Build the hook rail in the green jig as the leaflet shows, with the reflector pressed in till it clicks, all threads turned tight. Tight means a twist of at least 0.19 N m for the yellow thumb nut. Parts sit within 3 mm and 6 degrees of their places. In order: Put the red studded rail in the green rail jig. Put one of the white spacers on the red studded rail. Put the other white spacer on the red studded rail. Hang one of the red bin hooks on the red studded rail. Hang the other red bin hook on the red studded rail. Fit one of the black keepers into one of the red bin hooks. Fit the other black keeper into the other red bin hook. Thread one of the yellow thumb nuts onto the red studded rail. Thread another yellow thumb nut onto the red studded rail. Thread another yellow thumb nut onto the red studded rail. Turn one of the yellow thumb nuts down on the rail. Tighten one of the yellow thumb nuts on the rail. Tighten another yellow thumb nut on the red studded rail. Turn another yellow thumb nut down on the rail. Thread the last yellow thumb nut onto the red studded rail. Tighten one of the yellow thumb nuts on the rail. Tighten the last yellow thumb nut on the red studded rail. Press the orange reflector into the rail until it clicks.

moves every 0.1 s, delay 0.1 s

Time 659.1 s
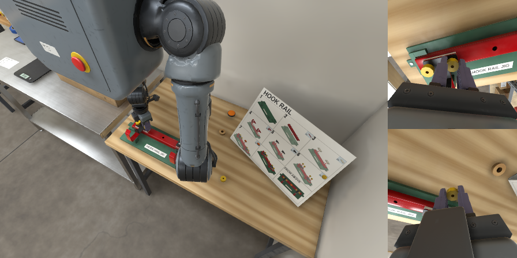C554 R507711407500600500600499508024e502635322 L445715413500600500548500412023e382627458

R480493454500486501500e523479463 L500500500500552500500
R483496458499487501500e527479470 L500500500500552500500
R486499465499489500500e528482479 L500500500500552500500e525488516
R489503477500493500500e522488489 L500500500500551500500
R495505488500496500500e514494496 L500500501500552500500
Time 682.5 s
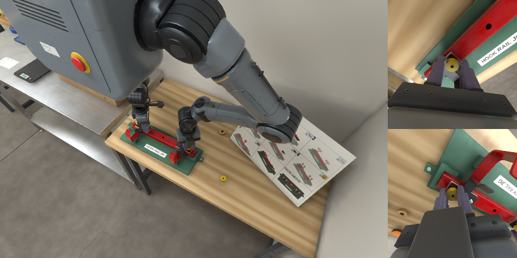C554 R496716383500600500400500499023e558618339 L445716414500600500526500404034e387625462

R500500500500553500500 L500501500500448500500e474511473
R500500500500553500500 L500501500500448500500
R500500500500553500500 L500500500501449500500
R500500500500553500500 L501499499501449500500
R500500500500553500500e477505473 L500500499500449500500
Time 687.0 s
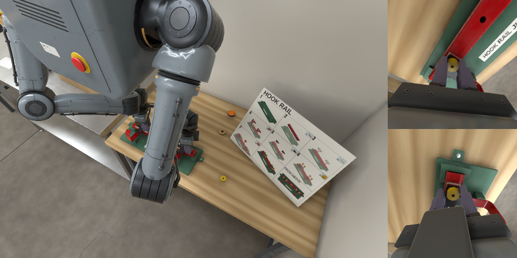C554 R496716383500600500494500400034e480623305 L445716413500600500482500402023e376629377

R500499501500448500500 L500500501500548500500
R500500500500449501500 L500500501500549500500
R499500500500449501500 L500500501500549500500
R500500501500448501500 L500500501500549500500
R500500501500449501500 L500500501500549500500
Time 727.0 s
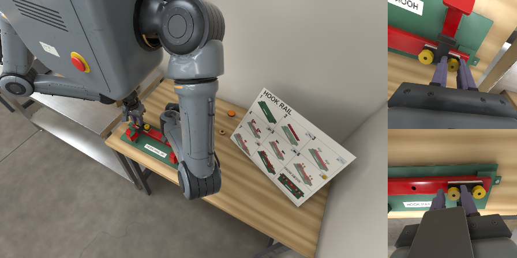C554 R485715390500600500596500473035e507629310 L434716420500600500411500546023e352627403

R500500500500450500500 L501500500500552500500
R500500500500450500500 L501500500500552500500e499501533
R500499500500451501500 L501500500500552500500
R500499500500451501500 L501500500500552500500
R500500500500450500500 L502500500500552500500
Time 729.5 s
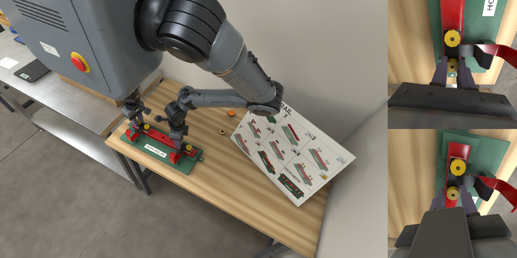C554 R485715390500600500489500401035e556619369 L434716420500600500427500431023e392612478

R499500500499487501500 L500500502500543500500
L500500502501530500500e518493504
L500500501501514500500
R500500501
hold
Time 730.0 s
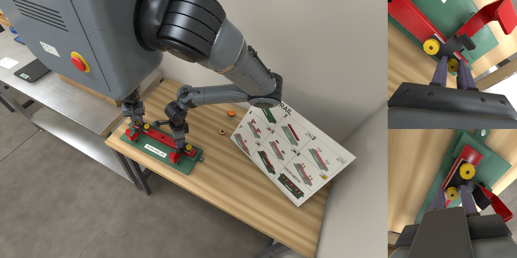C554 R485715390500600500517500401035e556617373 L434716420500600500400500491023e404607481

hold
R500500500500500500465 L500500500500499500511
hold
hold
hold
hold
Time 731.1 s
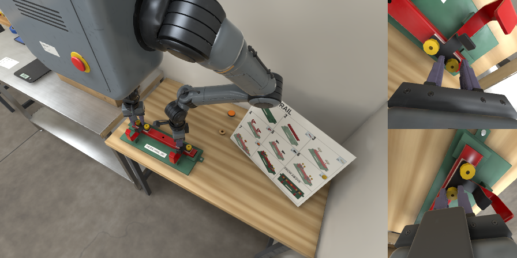C554 R485715390500600500516500401023e556617373 L434716420500600500400500491034e404607481

L500500500500491500500
L500500500500475500500
R500500500500509500500 L500500500500461501500
R500500500500524500500 L500500500500453500500
R499500500501537500500 L500501500500449500500
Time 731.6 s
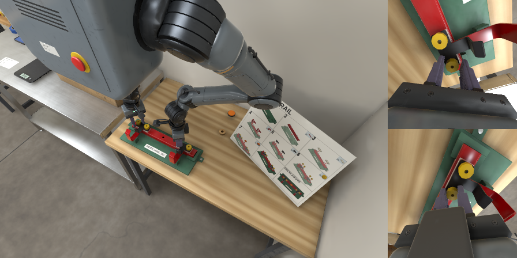C554 R485715390500600499505499400023e556617372 L434716420500600500414500449034e397610479

R499500500500546499500 L500500500500448500500
R499500500500550500500e493512468 L500500500501448500500
R499500500500550500500 L499500500501448500500
R500500500500551500500 L500500499500448500500
R500500500500551500500 L500500500500448500500
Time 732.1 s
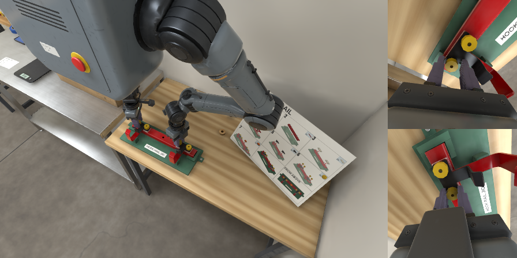C554 R485715390500600500425500434023e553623357 L434716420500600500498500400034e381617471

R499500500500550500500e487508468 L500501500501448500500
R499500500500550499500 L500500500501448500500
R499500500500551500500 L500500500500448500500
R500500500500550500500 L500500501500448500500
R500500500500550499500 L501500500500448500500
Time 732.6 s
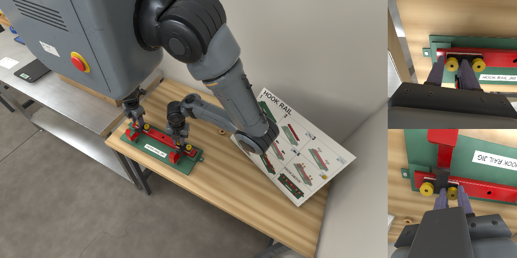C554 R485715390499600500403499526023e546627340 L434716420500600500584500445034e369622459

R499500500500551499500 L501500500501448500500e480507471
R499500500500551500500 L500500500501448500500
R500500500500550500500 L500500499500448500500
R500500500500550500500 L501500500501448500500
R500500500500550500500 L501500500501448500500
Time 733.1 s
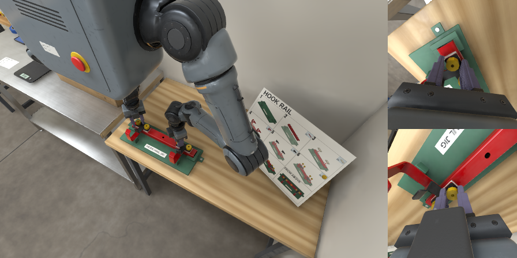C554 R485715390500600500468500595023e536628326 L434716420500600499591501542034e358626443

R500500500499550500500 L501499500500448499500
R499500500499550500500 L500499500500448500500
R499500500500550500500 L500500500501448500500
R499500500500550500500 L501500500501449500500
R500500500500551500500 L500500501501449500500
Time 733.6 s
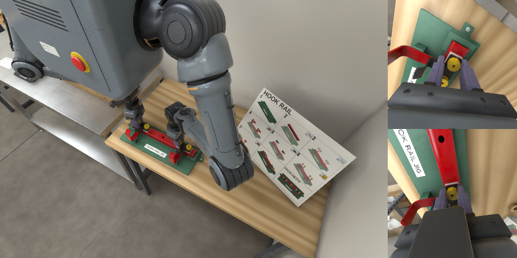C554 R485715390500600500561500580023e525628316 L434716420500600500512500599034e352627425

R499500500500551500500 L501500499500448500500
R499500500500550500500e472501490 L501499500500448500500
R499500500500550500500 L501499500501449500500
R499500500500550500500 L500500501501449500500
R499500501500550501500 L501500500501448500500
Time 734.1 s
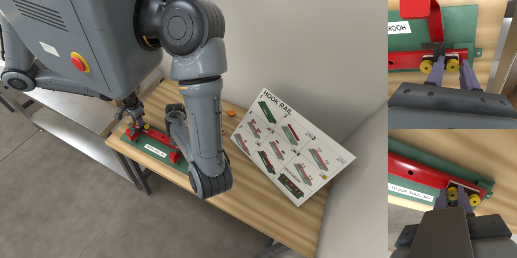C554 R485715390500600500600500493023e512628310 L434716420500600500422500563034e351627408

R499500501500550501500 L500500499500451500500
R499500501500550500500 L500500500500457500500
R499500501500550500500 L501500500501470500500
R499500501500550500500e460497502 L501500501501487500500
R499500501501550500500 L500500501
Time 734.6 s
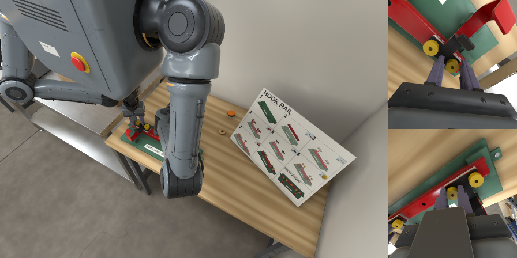C554 R485715390500600499550499414023e494628310 L434716420500600500400500491034e355627394

R499500501501550500500
R499500501500547500500
R499500501500542500500e460491512
R499500501500529500500
R499500500500513500500
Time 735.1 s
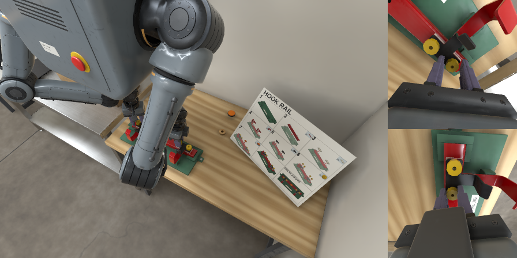C554 R485715390500600500465500406023e470624315 L434716420500600500400500491034e355627394

hold
hold
R499500501500499500511 L500500499500500500466
hold
hold
hold
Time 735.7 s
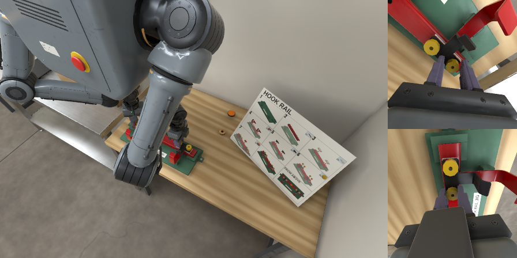C554 R485715390500600500459500409023e466623316 L434716420500600500400500491034e355627395

hold
hold
hold
hold
R500500500500497500500
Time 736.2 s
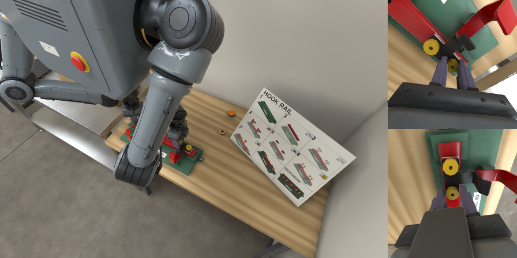C554 R485715390500600500460500408034e466623316 L434716420500600500400500491023e355627395

R500500500500483500500
R500500500500467500500 L500500500500503500500
R501500500500456500500e543510487 L500500500500516500500
R500500500500451501500 L500500500500530500500
R500500500500449501500 L500500500500540500500
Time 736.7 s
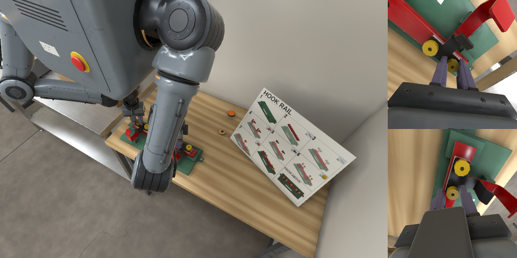C554 R485715390500600500504500400034e479626312 L434716420500600500400500502023e354627396

R500500500500448500500 L501500500500547500500
R501500500500448500500 L501500500500549500500
R501500500500448501500 L501500500500549500500
R500499500500448501500 L501500500500549500500
R500499500500448501500 L501500500500549500500e500501530
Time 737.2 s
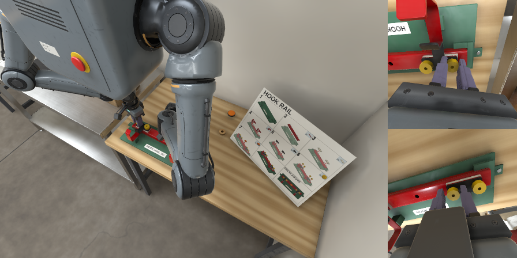C554 R485716390500600500587499450034e503629309 L434716420500600500437500578023e350627410

R501500500500449501500 L502500500500548500500
R500500500500449501500 L502500500500548500500
R500500500500448500500 L502500500500549500500
R500500500500448500500 L502500499500549500500
R501500500500449501500 L502500499500548500500
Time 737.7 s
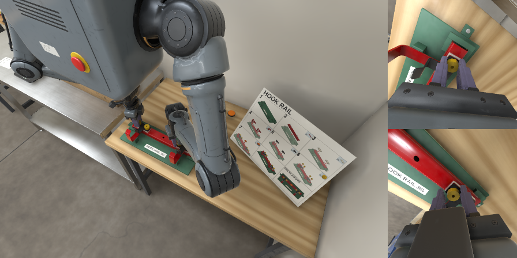C554 R485715390500600500588500548034e518628312 L434716420500600500527500596023e352627426

R500500500500449501500 L502500499500549500500
R500500500500448500500 L502500499500549500500
R500500500500448500500 L502500499500548500500
R500500499499449501500 L501500499500548500500
R500500499499449501500 L501500499500549500500
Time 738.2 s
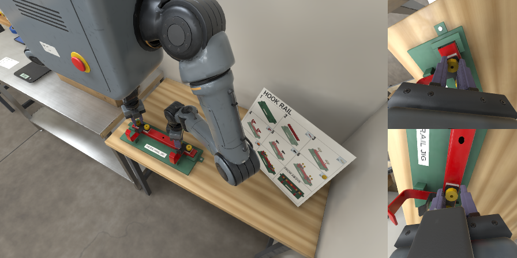C554 R485715390501600501506499600034e531628320 L434716420500600500594500535023e358626443

R500500499500448500500 L501500499500549500500
R500500500500448500500 L501500499500548500500
R500500500499449500500 L500500499500544500500
R499500500499449501500 L500500499500536500500
R500501499500448501500 L499500499500521500500
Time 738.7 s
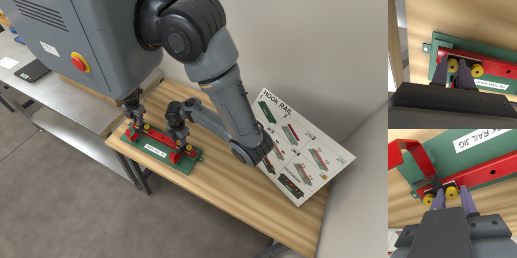C554 R485715390500600500419500559034e542628333 L434716420500600500585500447023e367623457

R500501499500448500500
R499500499499449500500e512495528
R499500500499449500500
R499500500500448501500
R499500500500449501500
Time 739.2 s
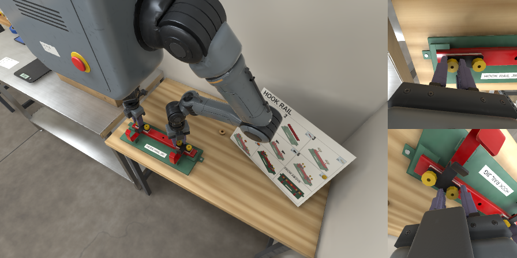C554 R485715390500600500407500462034e551625350 L434716420500600500573500432023e369622460

R499500499500454500500
R500500500500462500500e504494521
R500500500499478500500
R499500499499493500500
hold
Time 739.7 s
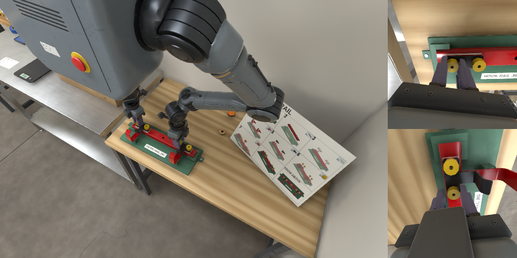C554 R485715390500600500459500409034e555621363 L434716420500600500573500432023e369622460

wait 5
R499500499
hold
hold
R499501500
R499501500500500500466
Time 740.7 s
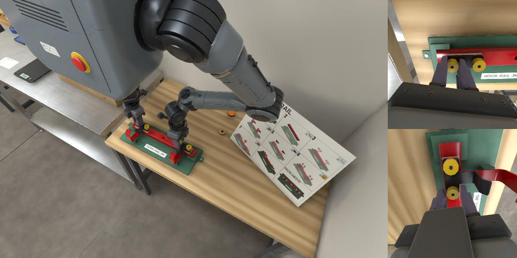C554 R485715390500600500460500409034e555621363 L434716420500600500573500432023e369622460

hold
hold
hold
hold
hold
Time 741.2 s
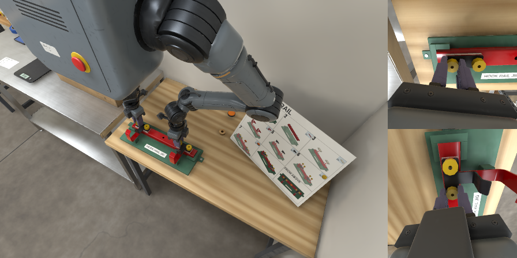C554 R485716390500600499460499409023e555621364 L434716420500600500573500432023e369622460

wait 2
R500500500501509500500
R500500500501525500500
R499500500500539500500
R499500500500547500500
R499500500500551500500
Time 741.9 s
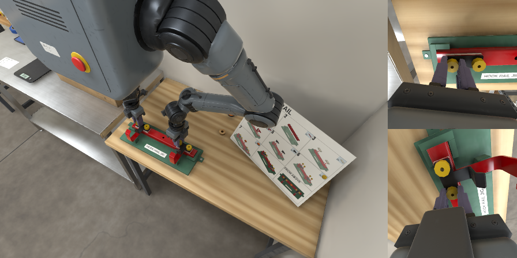C554 R485716390500600499431499428023e553623358 L434716420500600500573500432023e369622460

R499500500500552500500e488508466
R499500499500552500500
R498500499500552500500
R498500499500552500500
R498500499500552499500
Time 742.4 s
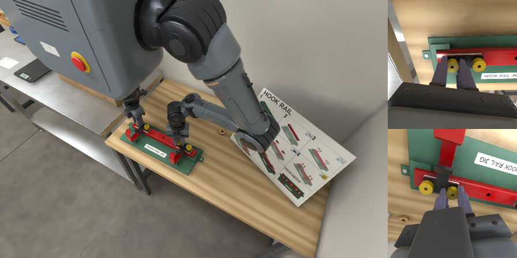C554 R485716390499600500402500520023e546627340 L434716420500600500573500432023e369622460

R498500500500552499500
R497500500500552500500
R497500500500552500500e476503471
R497500500500552500500
R497500500500552500500
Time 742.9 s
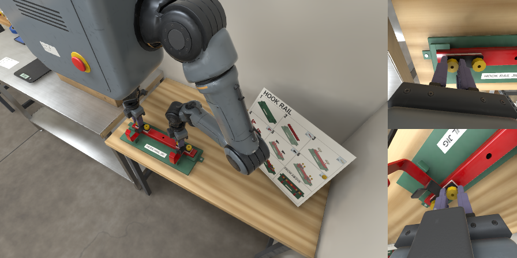C554 R486716390500600500465500594023e535628324 L434716420500600500573500432023e369622460

R497500501500552500500
R497500501500552500500
R497500501500552500500
R497500502500552500500
R497500502500553500500
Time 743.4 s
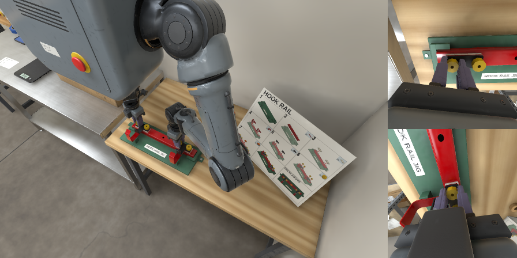C554 R486716389500600500561500580023e524628314 L434716420500600500573500432023e369622460

R497500502500553500500 L500500499500508500500
R497500502500552501500 L500500499500523500500
R498500502500552501500 L500500499500534500500
R498500502500552500500 L499500499500539500500
R498500502500552500500 L499500500500539500500
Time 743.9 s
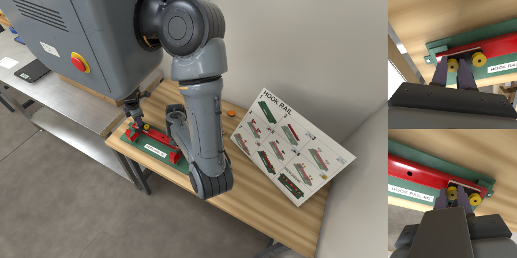C554 R485716389500600500600500490023e511628310 L434716420500600500549500413023e373620464

R499500502501552500500 L499500500500537500500
R499500502501552500500 L499500500500534500500
R499500502501552500500 L499500500500529501500
R500500502501552500500 L499500501500522501500
R500500502501552500500 L500500501500515500500
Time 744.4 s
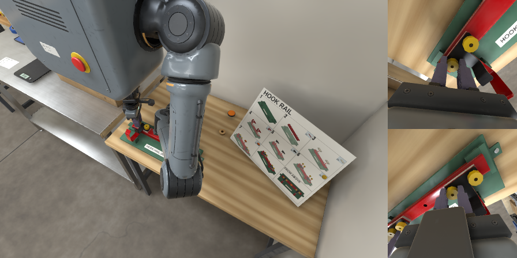C554 R485716389500600499544500410023e491628310 L434716420500600500487500401024e381617471

R500500501500549500500 L501500500500509500500
R500500501500544500500
R500500500500531500500
R500500500500513500500
hold
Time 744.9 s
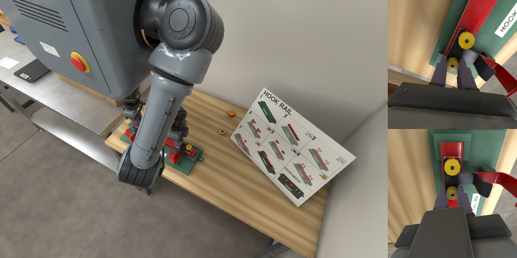C554 R485716390500600500462499408023e467624316 L434716420499600500474500404025e384616472

R500500500500500500500
hold
R500500500500500500511 L501500500500501499527
hold
hold
L501500500500500500500
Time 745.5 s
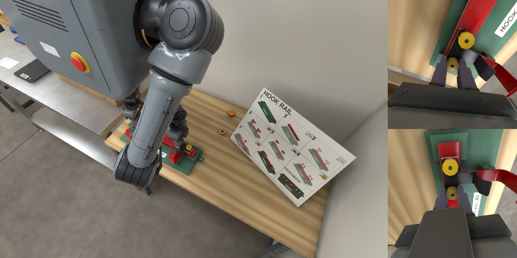C554 R485716390500600500459499409023e466624316 L434716420500600500473500404025e383616473

hold
hold
hold
hold
R500500500500491500500
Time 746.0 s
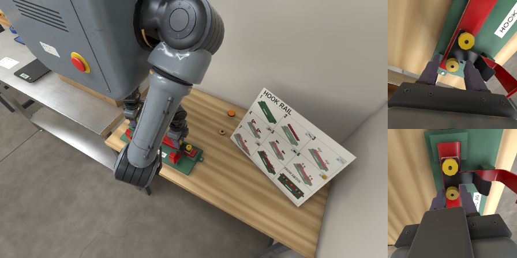C554 R485716390500600500459499409034e466624316 L434716420500600500473500404052e383616473

R500500500500474500500
R500500500501461500500
R501500500501453500500
R500499500500449500500 L500496500
R500499500500448500500 L502488501
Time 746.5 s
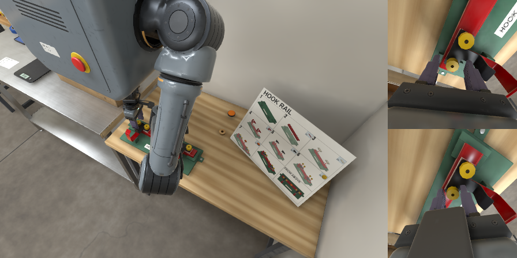C554 R485716390500600500523500403034e480627311 L434716420500600500473500404052e383616473

R500500501500448500500 L509483507
R500500501500448501500 L521485517
R500500501500448501500 L533489525
R500500500500448500500 L538492529
R500500500500448500500 L537494532
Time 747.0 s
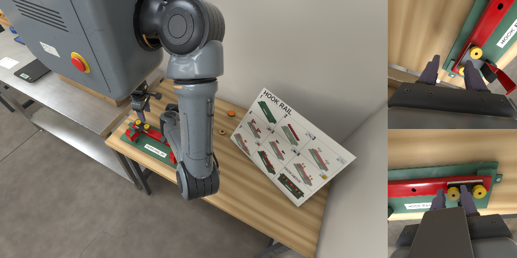C554 R485716390500600500595500469034e504629309 L445708428500600500473500404052e388615475

R499499500500449501500 L535494534
R499499501500449501500 L532495536
R500500501500449501500 L527495538
R500500501500448501500 L523495540
R499500500500448500500 L519495541
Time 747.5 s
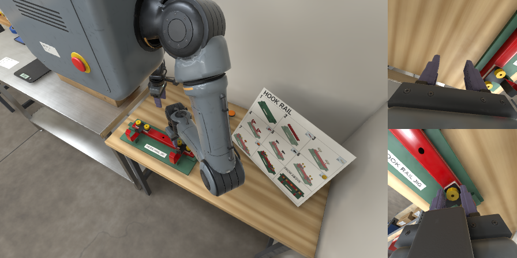C554 R485716390500600500577500564034e519628312 L463705448500600500473500404052e400610479

R499500500500449500500 L517495541
R500500500499449501500 L515495542
R499500500499448501500 L512496541
R499500500500448500500 L511495541
R501501500500449500500 L510495539
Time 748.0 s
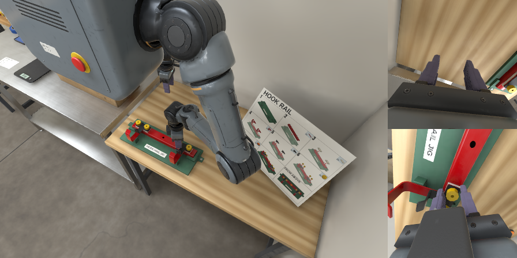C554 R485715390500600500486500599034e531629320 L472703471500600500473500404052e405604484

R501501500500449500500 L508496536
R499500500500448501500 L505497528
R500500500499448501500 L503498518
R499500500499449500500 L502499509
R499500500500449500500
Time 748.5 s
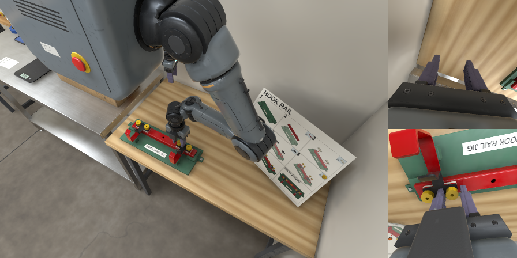C554 R485716390500600500409500541034e543628335 L475701486500600500473500404052e409599486

R500500500500448500500
R500500499499448500500
R499500500499449501500e511493528
R500500500500448501500
R501500500500451500500
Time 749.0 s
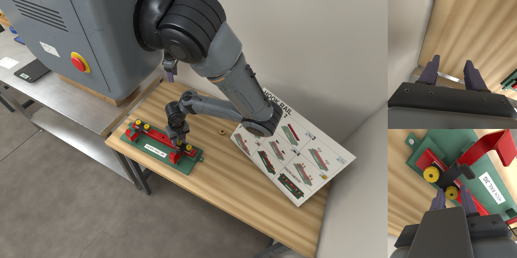C554 R485716390500600500417500445034e552624353 L475701486500600500473500404052e409599486

R500500501500457500500
R499500500500469500500
R500500499499486500500
hold
hold
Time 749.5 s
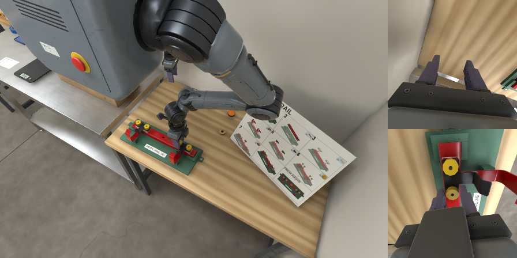C554 R485716390500600500460500408034e555620365 L475701486500600500473500404052e409599486

R500500500500501500466
hold
hold
hold
hold
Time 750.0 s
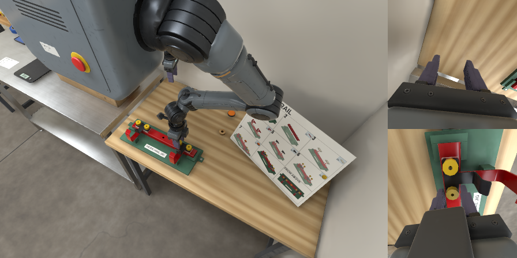C554 R485716390500600500460500409029e555620364 L475701486500600500473500404052e409599486

hold
hold
hold
R500500500500503500500
R500500500500517500500
R500500500500532500500
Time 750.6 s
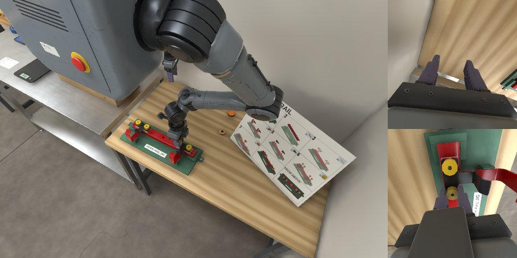C554 R485716390500600500455500411023e555621364 L475701486500600500473500404052e409599486

R499500500500543500500e493508471
R499500500500550500500
R499500500500552500500
R499500500500552500500
R499500500500552500500
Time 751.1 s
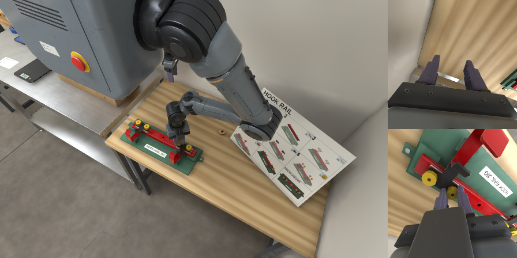C554 R485716390500600500402500479023e551625350 L475701486500600500473500404052e409599486

R498500500500553500500e484507467
R498500500500553500500
R498500500500552500500
R498500500500552500500
R498500500500552500500e478503471
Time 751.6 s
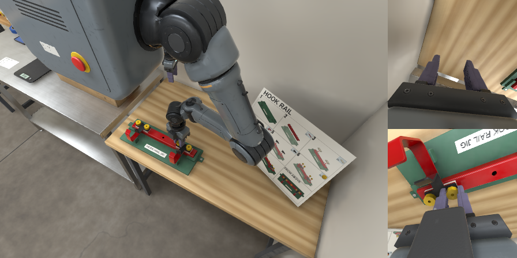C554 R485716390500600500431500572023e541628333 L475701486500600500473500404052e409599486

R498500500500552500500
R497500500500553500500
R497500501500553500500
R497500501500552500500
R498500501500552500500
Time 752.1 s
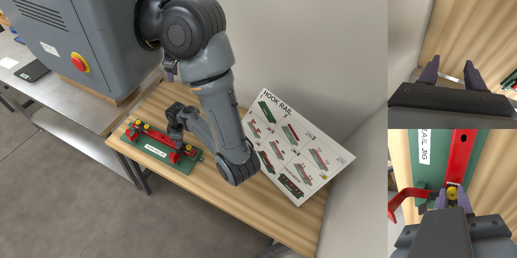C554 R485716389500600500525500597023e530628319 L475701486500600500473500404052e409599486

R498500501500552500500
R498500501499552500500
R498500501499553500500
R498500502500553500500
R498500502500552500500
